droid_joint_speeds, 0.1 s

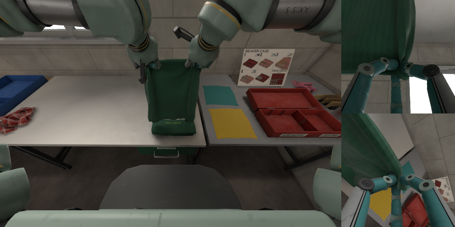R joints 121 30 -94 117 -139 103 -66, 546 -102 1262, 70 0 -71, 37 -85 36, 4, tips 0 -11 146, 7 5 146, -11 1 147. L joints 123 27 -97 116 105 -100 62, 546 79 1262, 71 0 -71, -36 86 -36, 5, tips 0 10 145, 11 -2 143, -5 -9 144. Torso joints 434. Base. Head 0 49. Camera 104 -5 1467, 66 0 -75, 0 -100 0

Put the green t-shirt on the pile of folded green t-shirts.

[0.00, 0.06, 0.01, 0.04, 0.00, -0.01, -0.01, 0.69, 0.000, 0.000, 0.000, 0.000, 0.000, 0.000, 0.000, 0.000, 0.000, 0.02, -0.06, -0.01, -0.02, 0.02, -0.01, 0.03, 0.77, 0.000, 0.000, 0.000, 0.000, 0.000, 0.000, 0.000, 0.000, 0.000, 0.000, 0.001, 0.004, 0.00, 0.00, 0.00]
